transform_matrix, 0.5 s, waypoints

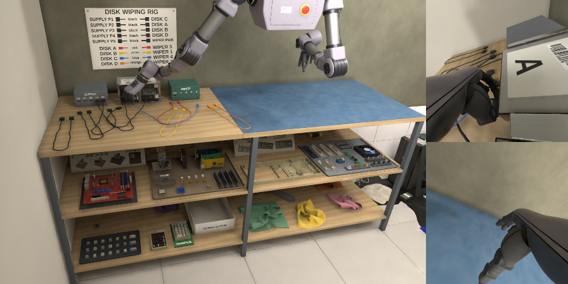R 321 -321 188, 0 0 -100, 94 -34 0, 96, tips 15 -12 123, 26 105 124, 5 106 125, -16 106 122, -40 102 103. L 347 701 28, 22 6 -97, 41 -91 4, 0, tips 16 -44 108, 22 -54 110, 5 -44 64, -12 -42 57, -28 -40 52. Base. Camera -1477 724 736, 85 -24 -47, -25 -97 3
right matrix: 0.339 0.941 0.005 0.321 0.941 -0.339 0.001 -0.321 0.002 0.004 -1.000 0.188; gripper: 0.096; thumb: 0.015 -0.012 0.123; index: 0.026 0.105 0.124; middle: 0.005 0.106 0.125; ring: -0.016 0.106 0.122; little: -0.040 0.102 0.103
left matrix: 0.883 0.414 0.222 0.347 0.411 -0.910 0.062 0.701 0.228 0.036 -0.973 0.028; gripper: 0.000; thumb: 0.016 -0.044 0.108; index: 0.022 -0.054 0.110; middle: 0.005 -0.044 0.064; ring: -0.012 -0.042 0.057; little: -0.028 -0.040 0.052
base: 0.000 0.000 0.000

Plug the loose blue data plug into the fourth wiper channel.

right matrix: 0.339 0.941 0.004 0.321 0.941 -0.339 0.001 -0.321 0.002 0.003 -1.000 0.188
left matrix: 0.883 0.415 0.220 0.344 0.412 -0.909 0.063 0.701 0.226 0.035 -0.973 0.028; gripper: 0.006; thumb: 0.016 -0.032 0.108; index: 0.023 -0.061 0.109; middle: 0.005 -0.044 0.075; ring: -0.011 -0.040 0.066; little: -0.027 -0.038 0.060
